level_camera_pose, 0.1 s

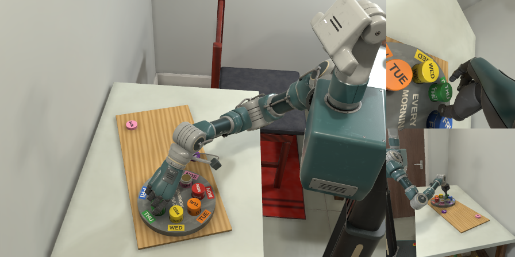R -89 1036 766, -36 93 10, -28 -1 -96, 34, tips 15 13 124, 15 80 125, 7 43 73, -10 40 63, -21 39 57. Base. Camera 1110, 1 69 72, 100 -1 0
R478759442464593510472499404034t500500500i500500500m500500500r500500500l500500500 B500500500

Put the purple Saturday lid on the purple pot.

R480755446464593511470499405034m500500501r500500501l500500502
